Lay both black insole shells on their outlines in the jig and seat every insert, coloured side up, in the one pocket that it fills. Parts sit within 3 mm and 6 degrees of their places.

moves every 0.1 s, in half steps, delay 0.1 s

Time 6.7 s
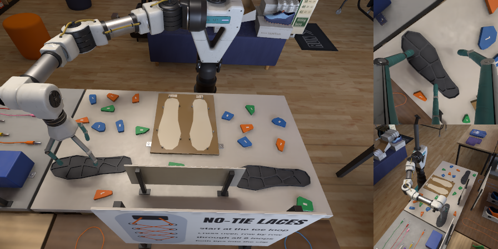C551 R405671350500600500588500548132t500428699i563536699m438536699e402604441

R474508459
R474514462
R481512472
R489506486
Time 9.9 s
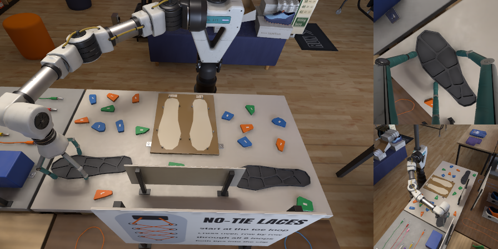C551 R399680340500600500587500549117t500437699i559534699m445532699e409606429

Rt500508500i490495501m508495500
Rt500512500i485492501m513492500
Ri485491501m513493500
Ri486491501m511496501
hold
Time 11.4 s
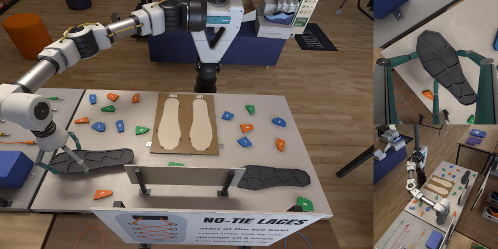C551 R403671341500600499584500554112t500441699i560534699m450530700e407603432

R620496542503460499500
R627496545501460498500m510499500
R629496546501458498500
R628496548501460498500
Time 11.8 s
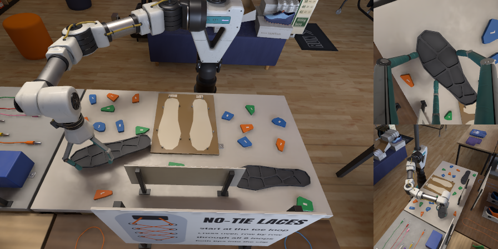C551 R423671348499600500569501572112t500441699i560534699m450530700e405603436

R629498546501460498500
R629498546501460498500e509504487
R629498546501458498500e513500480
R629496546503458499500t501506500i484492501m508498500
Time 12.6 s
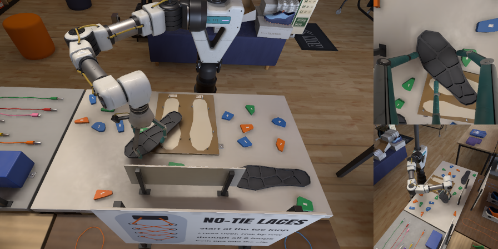C551 R468671364499600500525501597112t500441699i560534699m450531700e409604429

R627496545501460498500
R629498546501458498500e551502445
R629498546501458498500
R629498546500460500500
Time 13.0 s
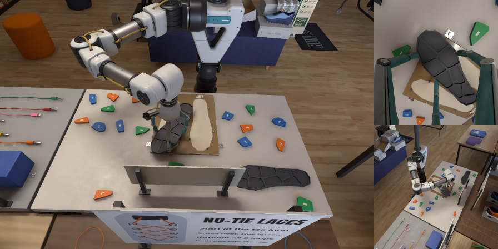C551 R491671372500600499500501600112t500441699i560534699m450531700e417606420

R626498544500460500500
R618500542501460498500
R602504537501462498500
R577506530501470498500
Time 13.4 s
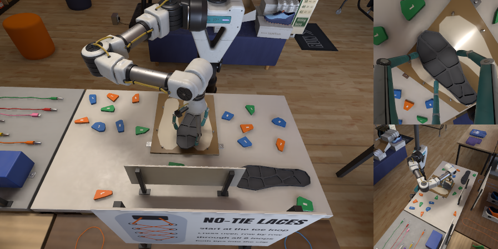C551 R514671379500600499474501597112t500441699i560534699m450531700e431606408

R551504519500480500500
R526500511500490500500
R511498505
R503498504501498498500
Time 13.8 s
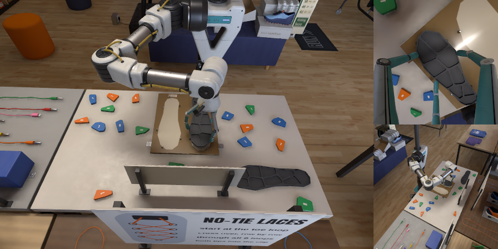C551 R525672383500600500460500592112t500441699i560534699m450531700e439607403

hold
hold
R504498502500502500500
R506498501499504502500
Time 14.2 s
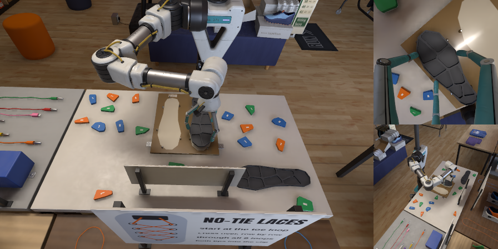C551 R525672383501600500460500591112t500441699i560534699m450531700e438607403

hold
hold
R502502501
R502508501
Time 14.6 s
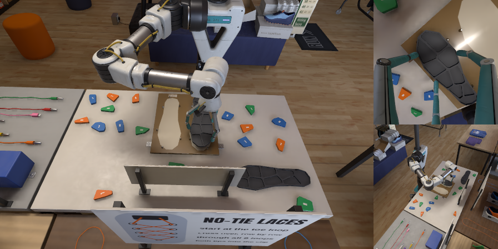C551 R525672383500600499461501592112t500441699i560534699m450531700e439607403

R502512501
R502512501
R501512503
R501512503
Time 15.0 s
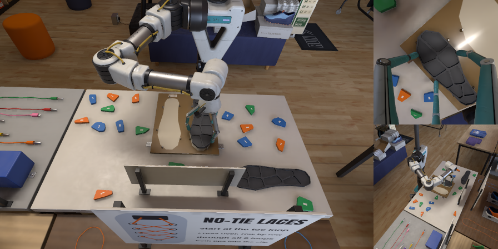C551 R525674383500600499461501592112t500441699i560534699m450531700e439608403

R501512503
R503510504
hold
Rt501505500i488494501m507499500
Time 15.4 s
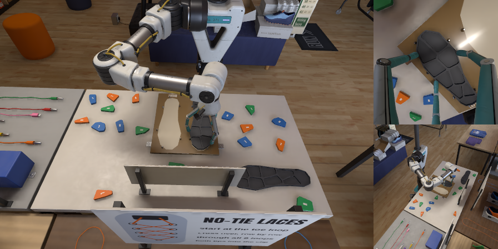C551 R525677383500600500461500592112t500441699i560534699m450531700e439610403

Rt500502500i496498500m502500500
Rt500499500i500501500m499500500
Ri501501500m498501500
Rt500498500i501501500
R502498501t500497500i501501500m497502500
Rt500493500i504503500m492505500
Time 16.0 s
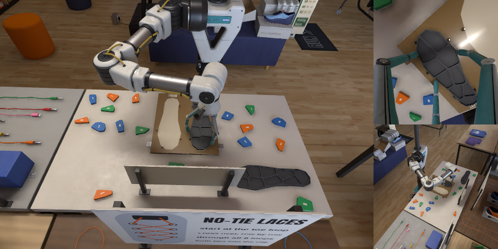C551 R525677383500600500461500592116t500439699i562536699m449531699e439610403

Rt500488500i507504500m487507500
Rt500491500i505503500m487506499
Ri501500500m490504499
Ri497499500m499500500
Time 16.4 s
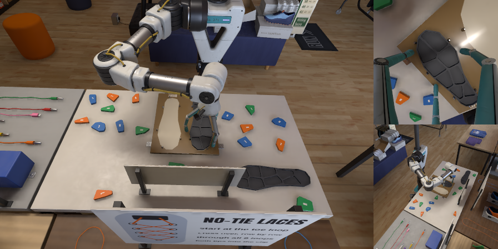C551 R525677383500600500461500592139t500428699i568539699m435538699e439610403

R502484501i496498500m503498500
R504472500t500501500
R513460493500504500500t500503500i496498501m504498501
R523462482500508500500t500501500m502499500e521476486
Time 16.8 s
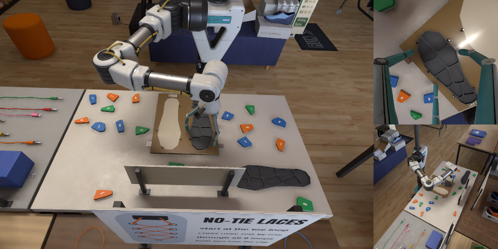C551 R525674383500600500461501592134t500428699i565537699m436537699e439609403

R545472460500512500500i498499500m501499500
R568486443500516500500
R589494422500520500500
R600498410500524500500
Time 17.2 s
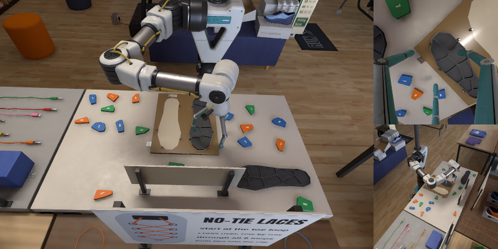C551 R534670375500600500469500595130t500429699i562536699m438536699e446606398

R608498403500524500500
R609498401497524501500
R609500401497522501500
R608502403496522500500
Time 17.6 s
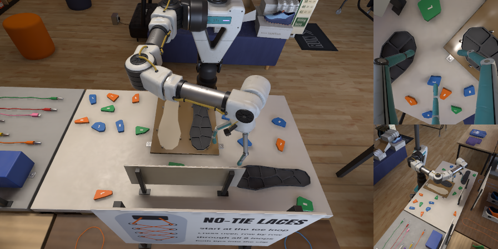C551 R553670357500600501483499599130t500429699i562536699m438535699e468605391

R600508410496522498500
R588514421496522498500
R563516443496518498500
R542516461496512500500
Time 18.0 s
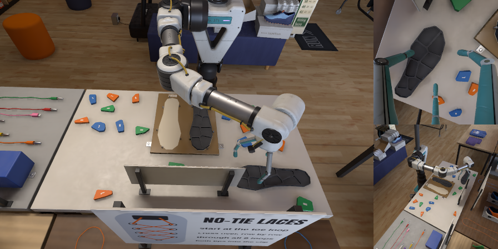C551 R570672341500600501497499600130t500429699i562536699m438535699e493604389

R521510481
R510504494
R503498499498502499500
hold
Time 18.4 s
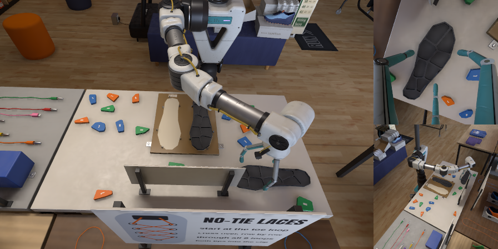C551 R574674338500600500501500600130t500429699i562536699m438535699e502604390

hold
R502506501
R500516500
R500526500
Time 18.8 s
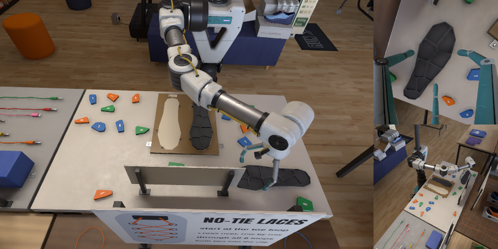C551 R574675337500600500501500600130t500429699i562536699m438535699e501604390

R500528500
R501522503
R501514503t500503500i497498500m503498500
Rt500505500i495497500m505497500
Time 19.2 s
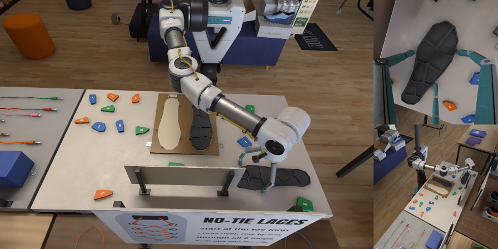C551 R574679337500600500501500600130t500429699i562536699m438535699e502606391

R501502503t500506500m505497500
Rt500506500i495497500m505497500
Rt500506500i495497500m506497500
Rt500501500i495497500m502500500
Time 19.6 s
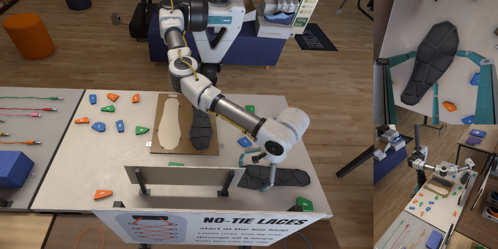C551 R573680337500600500501500600118t500436699i557533699m443533699e502607391

Rt500503501i497498501m504498501
Rt500507500i491494501m509494501
Rt500512500i486492501m514491501
hold
Ri488491500m511492500
Rm509492500
Ri490490500
R502496501
R502490501
